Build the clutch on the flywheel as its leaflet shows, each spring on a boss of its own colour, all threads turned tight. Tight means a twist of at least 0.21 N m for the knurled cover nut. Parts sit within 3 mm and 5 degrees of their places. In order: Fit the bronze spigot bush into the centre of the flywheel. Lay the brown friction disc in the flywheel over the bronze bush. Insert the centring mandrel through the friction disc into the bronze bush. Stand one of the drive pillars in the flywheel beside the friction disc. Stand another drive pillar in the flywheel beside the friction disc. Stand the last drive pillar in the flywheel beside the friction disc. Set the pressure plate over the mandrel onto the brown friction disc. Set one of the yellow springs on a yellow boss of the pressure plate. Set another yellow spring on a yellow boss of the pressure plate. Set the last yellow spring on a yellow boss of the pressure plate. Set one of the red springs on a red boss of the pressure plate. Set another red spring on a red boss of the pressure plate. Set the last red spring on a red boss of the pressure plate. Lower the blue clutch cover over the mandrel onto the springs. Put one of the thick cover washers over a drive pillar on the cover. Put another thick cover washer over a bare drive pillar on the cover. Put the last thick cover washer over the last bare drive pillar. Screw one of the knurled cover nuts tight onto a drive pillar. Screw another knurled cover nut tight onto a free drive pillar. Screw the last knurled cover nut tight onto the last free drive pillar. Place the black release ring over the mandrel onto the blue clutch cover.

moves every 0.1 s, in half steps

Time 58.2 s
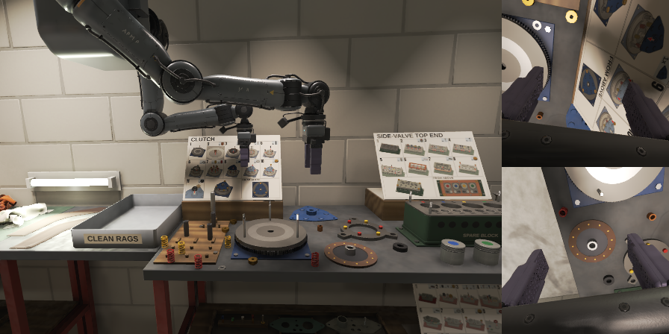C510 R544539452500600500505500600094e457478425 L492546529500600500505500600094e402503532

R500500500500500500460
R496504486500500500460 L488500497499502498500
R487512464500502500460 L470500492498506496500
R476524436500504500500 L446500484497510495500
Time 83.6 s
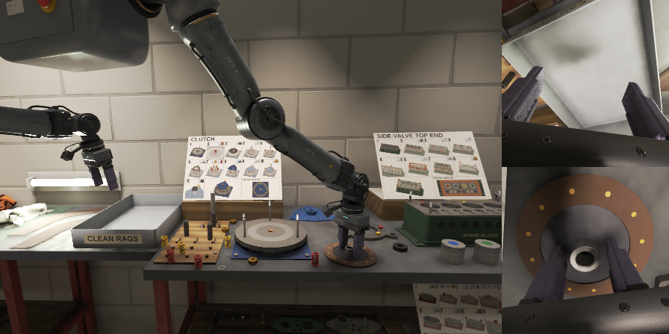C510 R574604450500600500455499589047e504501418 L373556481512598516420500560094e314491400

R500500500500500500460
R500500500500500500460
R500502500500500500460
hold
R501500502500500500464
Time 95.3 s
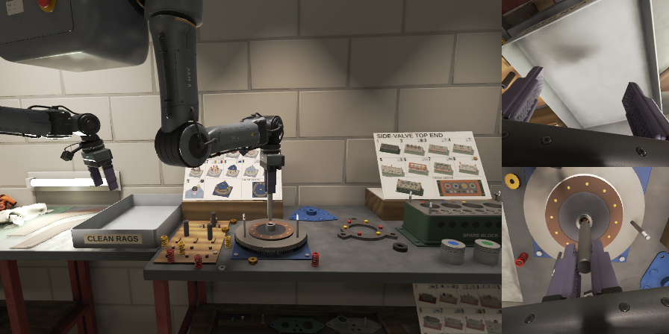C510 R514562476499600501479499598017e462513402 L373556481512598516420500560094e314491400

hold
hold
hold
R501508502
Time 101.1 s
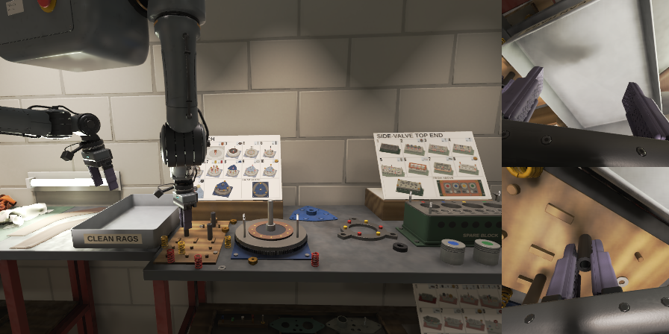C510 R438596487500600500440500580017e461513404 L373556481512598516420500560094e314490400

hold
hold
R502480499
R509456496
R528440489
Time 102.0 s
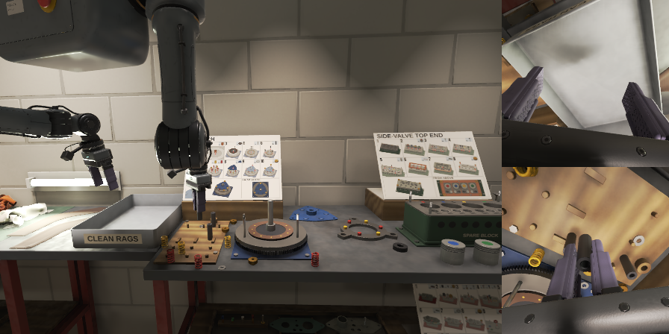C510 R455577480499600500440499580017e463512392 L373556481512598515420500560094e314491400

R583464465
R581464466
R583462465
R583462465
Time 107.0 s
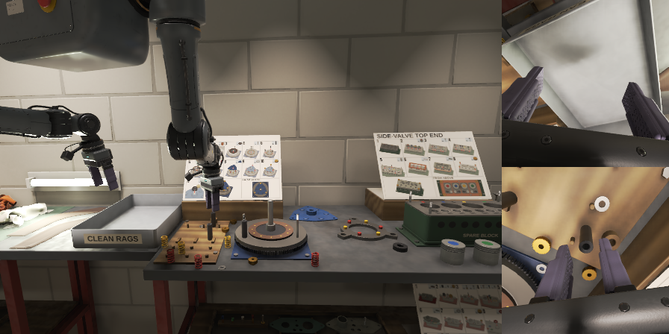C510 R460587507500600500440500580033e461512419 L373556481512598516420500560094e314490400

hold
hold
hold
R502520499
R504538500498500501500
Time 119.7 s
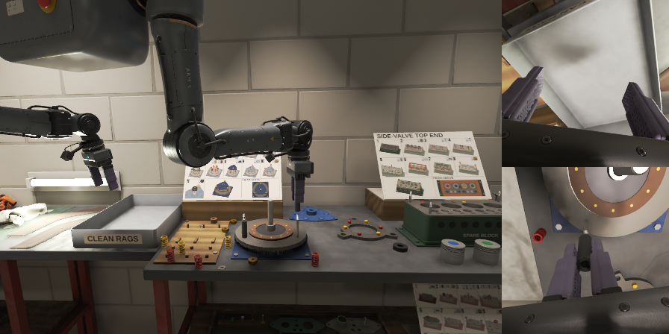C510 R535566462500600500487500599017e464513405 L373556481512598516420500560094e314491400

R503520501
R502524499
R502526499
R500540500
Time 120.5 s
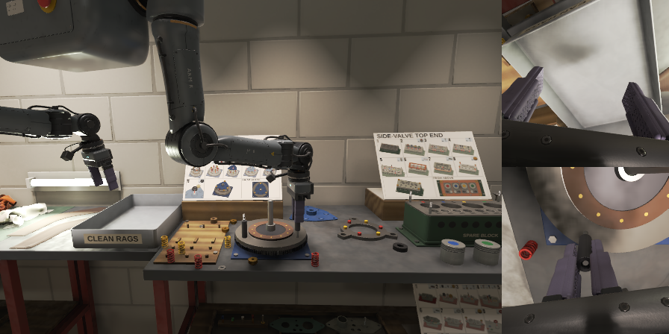C510 R535584462499600500487500599017e466513406 L373556481512598516420500560094e314491400

R500532500
R500516500
hold
hold
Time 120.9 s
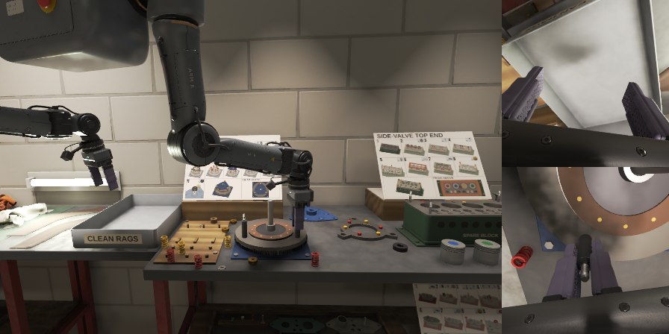C510 R535588462499600500487500599017e466513407 L373556481512598516420500560094e314491400

R500502500500500500510
R500502500500500500509
hold
hold
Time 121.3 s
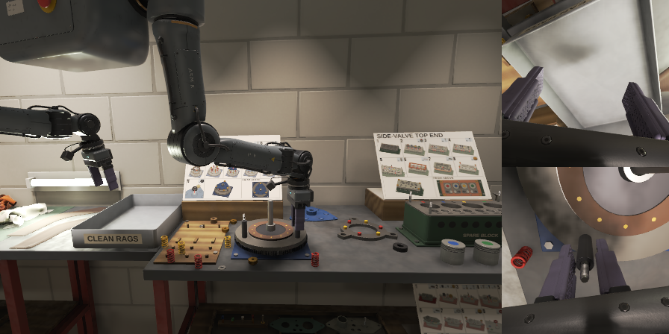C510 R535588462499600500487500599026e466513407 L373556481512598516420500560094e314491400

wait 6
R499502498
hold
hold
hold
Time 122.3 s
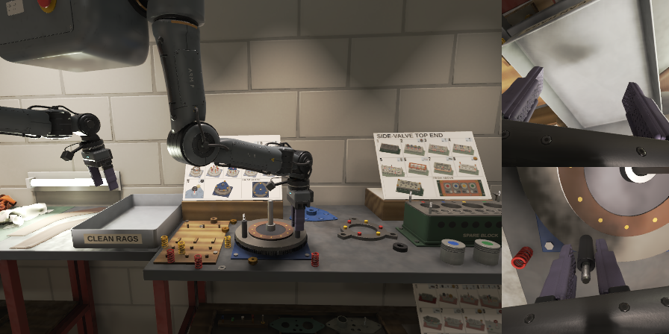C510 R535589462499600500487500599026e466513407 L373556481512598516420500560094e314491400

R500476500 L518488509503502496500
R502448499 L539474521506506493500
R507422501500502500500 L560462534509510491500
R515408504499504498522 L572452541510512489500
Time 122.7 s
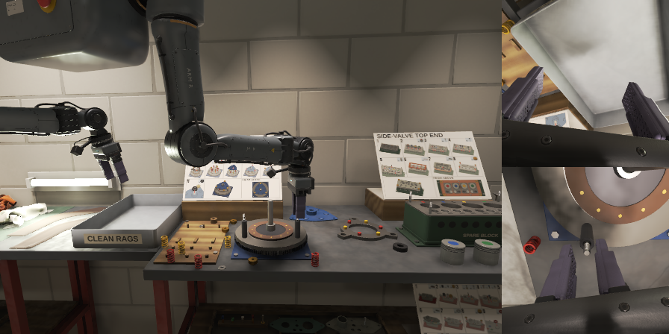C510 R536575462500600500488500599026e465513406 L383549487518596520423501564094e314494405

R540414514497514495500 L577446546512512488500
R571430519493524490500 L584446542512512488500
R592450527493530486500 L582446547514512487500
R600466530495532485500 L581446546514512487500
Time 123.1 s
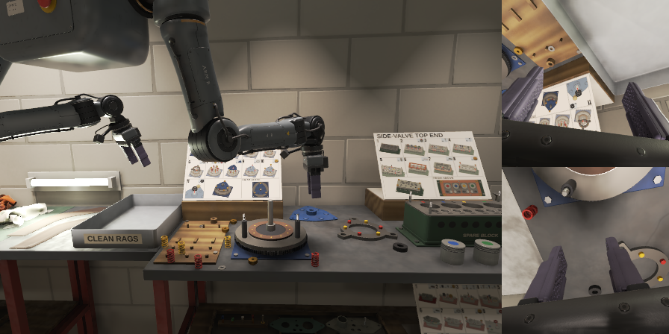C510 R552562467508600495507505600048e478512408 L401537497529592527430502571094e320504418

R604474528494534483500 L578448538513512490500
R603474531496534482500 L569452538513510490500
R603474531498532481500 L551464529509508491500
R602474529498532481500 L535478517506504495500
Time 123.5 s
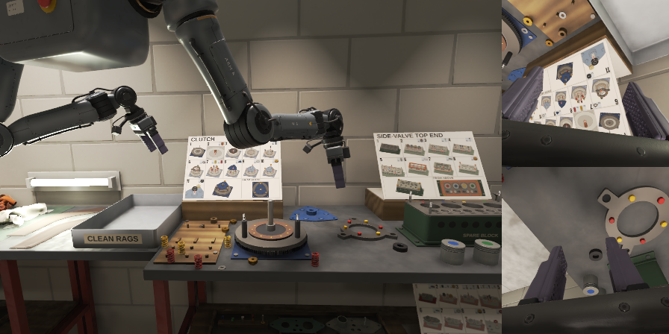C510 R575556473519597488533505594048e498505416 L414528504537587532435500576094e329509429

R599476526498532481500 L517490508503502496500
R588478527500530480500
R568482519499522485500
R544490513500512491500
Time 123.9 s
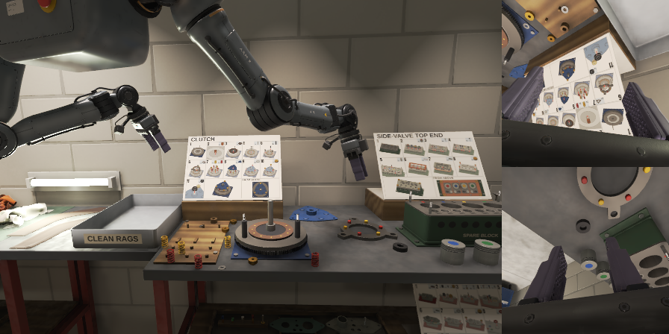C510 R593552478528594482552501585048e511494426 L416527505538587532435500576094e331510430

R519496508500506496500
hold
R500500500
hold
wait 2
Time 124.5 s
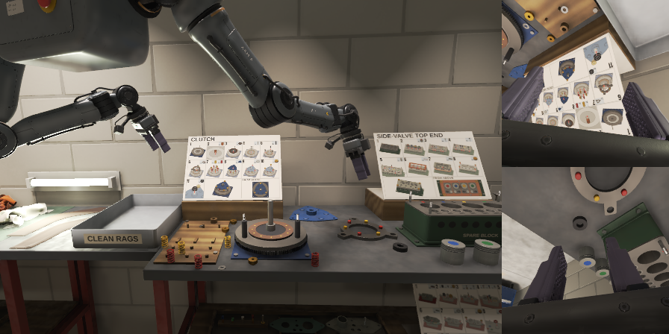C510 R594551479529594481553500585048e513492428 L415527505538587532435500576094e331510430

R500504500 L500502500
R500512500e501514493 L500512500e496512506
R500524500e501528493 L500524500e497526508
R499536498e498538496 L500536500e502538504
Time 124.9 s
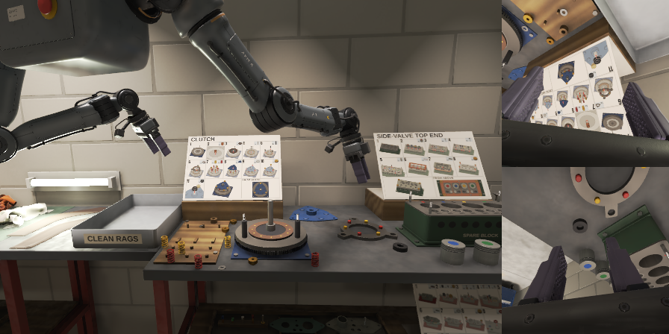C510 R594556478529594481553500585048e513495428 L415531505538587532435500576094e330513431

R500544500e498542501 L500544500e500540500
R500554500e497542504 L500554500e497542499
R500550500e498542501 L500552500e497542499
R501542502e499542498 L500544500e500542500
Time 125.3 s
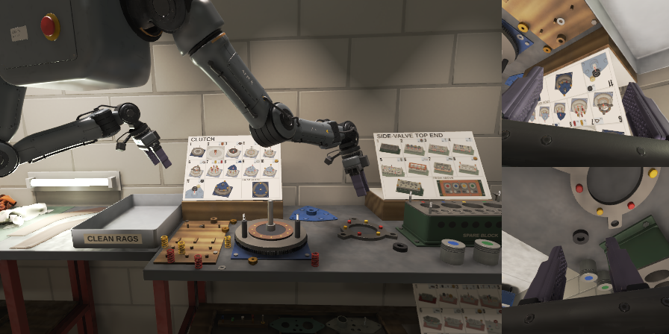C510 R594567479529594482553500585048e513504428 L415542505538587532435500576094e330522430

R500540500e499542498 L500538500e501542502
R500540500e497542499 L500538500e501542502
R500540500e499542498 L500540500e501542502
R500542500e500542500 L500544500e500542500
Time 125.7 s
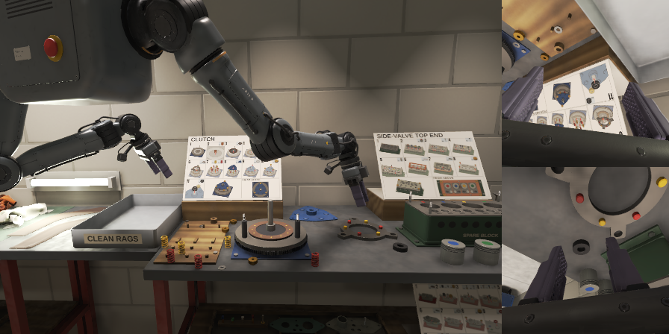C510 R594576479529594482553500585048e513514428 L416551505538587532435500576094e330531431

R500542500e498542501 L500542500e500542500
R500542500e498542501 L500540500e501542502
R500542500e499542498 L500542500e501542502
R500542500e499542498 L500542500e500542500
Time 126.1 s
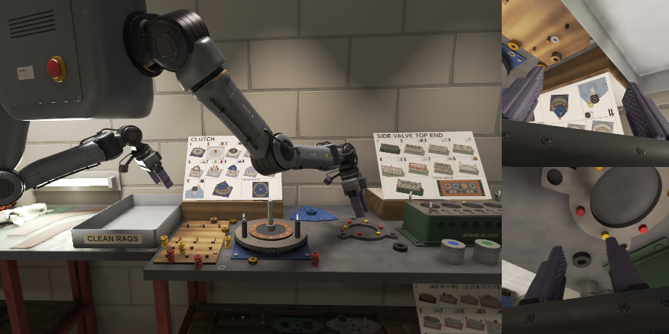C510 R594585479529594482553500585048e513523428 L416561505538587532435500576094e330541431

R500540500e499542498 L499540498e502542499
R500532500e501542497 L500532500e505542502
R500520500e501534497 L500520500e506534504
L500508500e504516503
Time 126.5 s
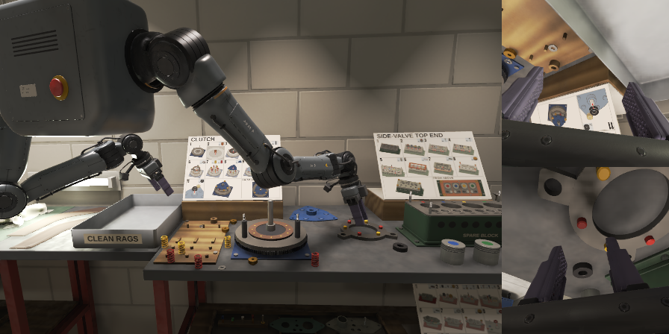C510 R594591479529594482553500585048e513532427 L415567505538587532435500576094e330550431

Le500502500
hold
hold
R500502500
R500504500
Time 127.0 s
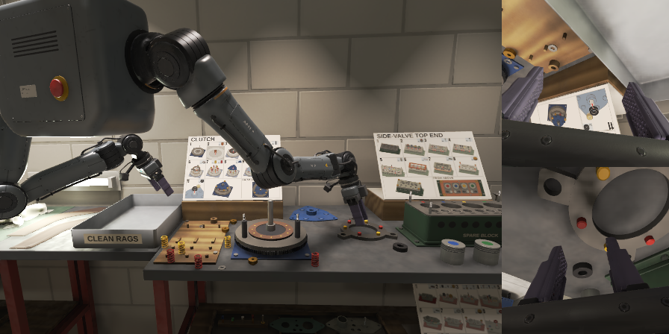C510 R594591478529594482553500585048e513532427 L415567505538587532435500576094e330550431

R500516500
R500528500502500499500
R501530502
R500524500
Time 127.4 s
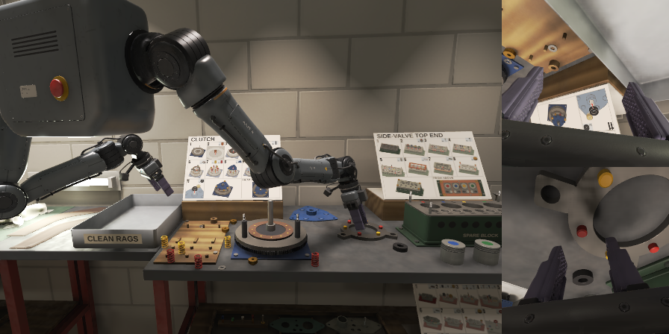C510 R594596479529594482553500585048e512532429 L415567505538587532435500576094e330550431

R500512500
hold
hold
R498518501
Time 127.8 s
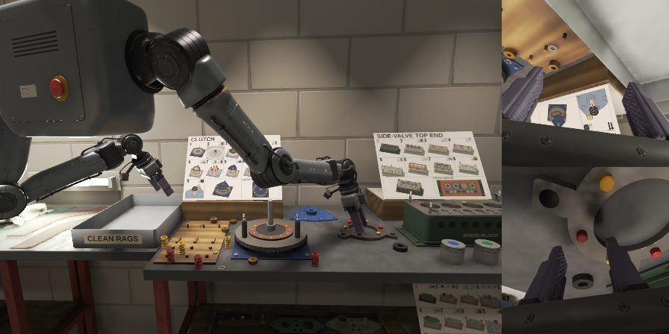C510 R594598478529594482553500585048e512532429 L415567505538587532435500576094e330550431

R498532501498498501500
R497532499
R500526500500500500460
R500516500502500499460
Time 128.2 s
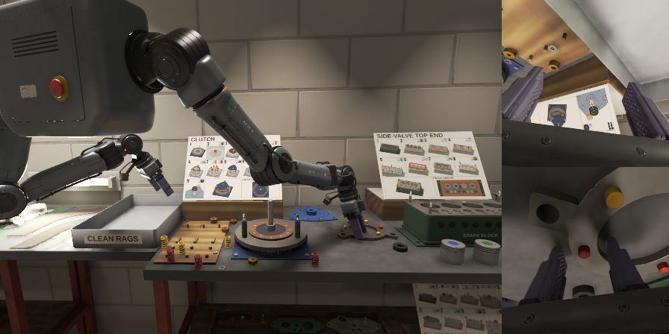C510 R594604479529594482553501585048e512531431 L415567505538587532435500576094e330550431

R500506500500500500460
hold
hold
R502500499499500498460
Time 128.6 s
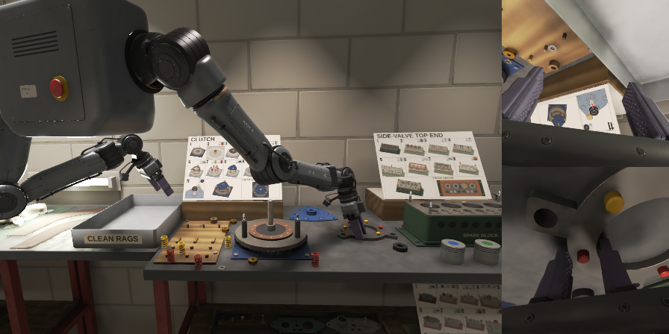C510 R594605479529594482552501585033e512531432 L415567505538587532435500576094e330550431

hold
hold
hold
hold
hold
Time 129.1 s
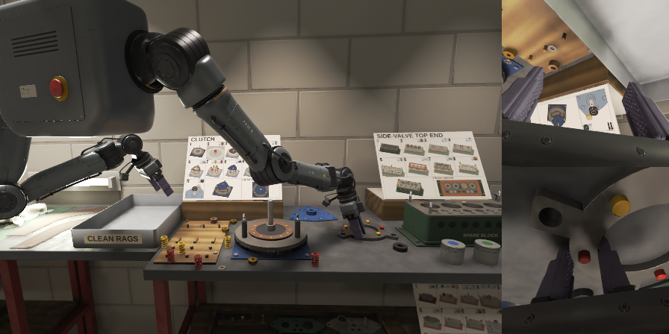C510 R594605479529594482551501586031e512531431 L415567505538587532435500576094e330550431

R486500484
R471500472
R459498464
R453498462
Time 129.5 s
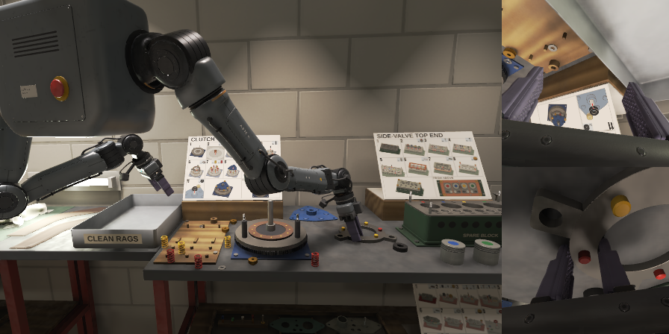C510 R588605474530594481552500585031e508537424 L415567505538587532435500576094e330550431

R452498465
R453498467
R455498466
R455498466
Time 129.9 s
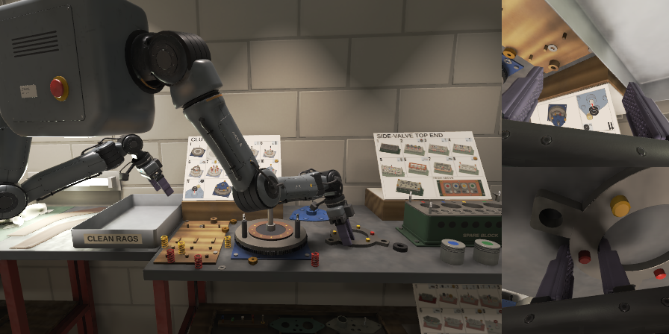C510 R578605467530594482552500585032e501544412 L415567505538587532435500576094e330550431

R455500466
R455500466
R460500470
R467500476501500502500
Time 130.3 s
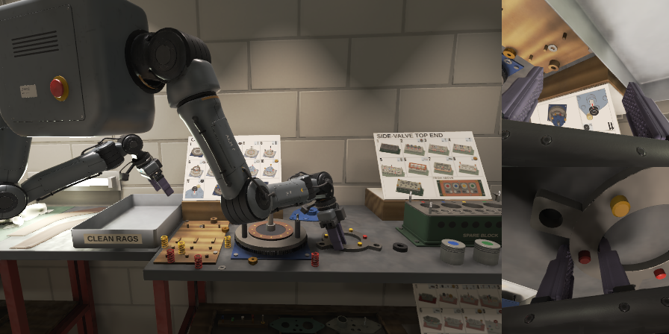C510 R569605460530594482552500585031e495547402 L415567505538587532435500576094e330550431

R482498486
R493498494
hold
hold
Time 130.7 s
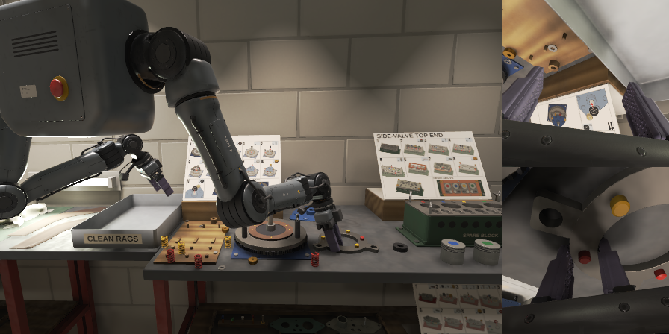C510 R567605458529594482553501585031e493547400 L415567505538587532435500576094e330550431

hold
hold
R501498502
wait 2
R501498502500500500515
hold
R501500502
hold
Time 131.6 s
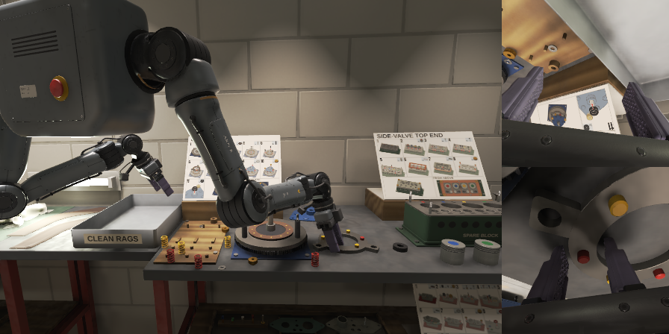C510 R567605458529594482553500585046e494547400 L415567505538587532435500576094e330550431

hold
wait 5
R499502498
hold
hold
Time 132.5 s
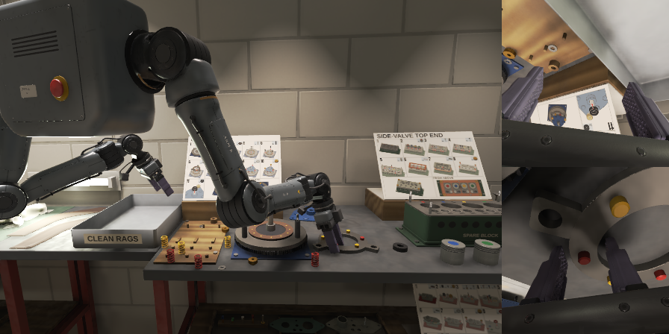C510 R567605458529594482553501585046e493547400 L415567505538587532435500576094e330550431

R500476500
R500450500
R502430499
R502422499
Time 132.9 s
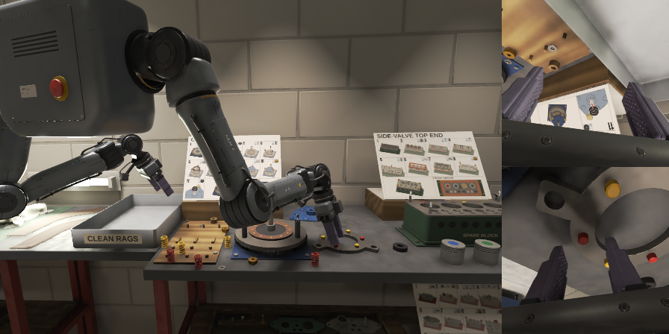C510 R567596458529594482552500585046e496546397 L415567505538587532435500576094e330550431

R500436500
R500458500
R500478500
hold
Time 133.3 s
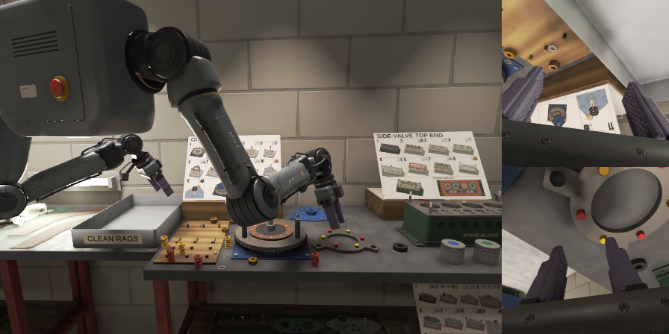C510 R567585458529594482552500585046e499544396 L415567505538587532435500576094e330550431

hold
hold
B501501498
B502502493
B503504485
